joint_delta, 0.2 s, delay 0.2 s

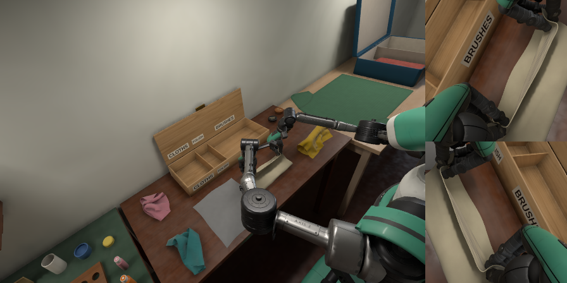R joints 67 24 -52 78 54 -87 9, 582 -105 882, -28 -17 -94, 82 47 -33, 0, tips 15 41 125, 23 51 126, 5 50 127, -12 47 122, -27 49 109. L joints 97 28 -99 75 87 -64 18, 583 84 876, -30 17 -94, -81 47 34, 0, tips 16 -44 124, 27 -51 126, 2 -49 126, -13 -47 122, -28 -49 109. Torso joints 237. Base. Camera 98 566 1692, 65 -40 -65, -62 -77 -15

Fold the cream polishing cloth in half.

R474542515596495495543500t502523490i497486494m500491495r500501500l500500500 L517554500600466512561500t501479490i493515494m502507496r500500500l500499500 B500500500
